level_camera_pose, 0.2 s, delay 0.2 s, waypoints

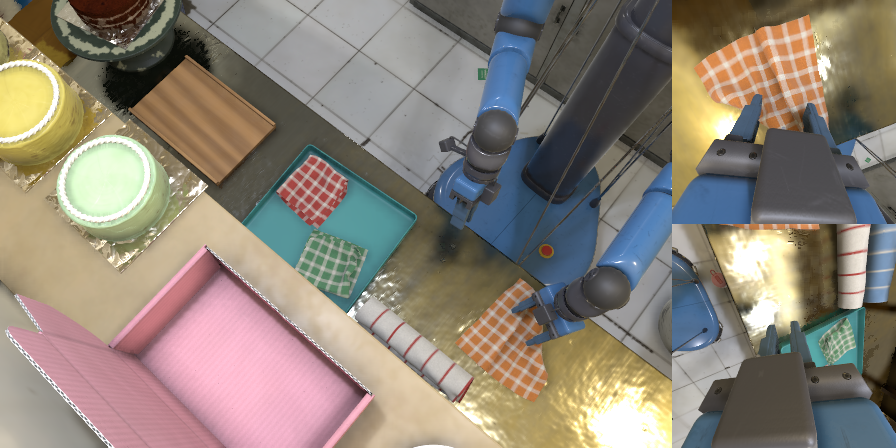R 198 1113 394, -15 90 -41, -63 -41 -66, 20. L 331 1205 189, -39 91 -13, -32 0 95, 60. Base. Camera 2078, -5 94 33, 100 5 0
R550778348485590459437459434020 L583801297461591487468500595060 B500500500

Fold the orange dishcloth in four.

R551782336485590459437459434024 L584796293465593488481506598053
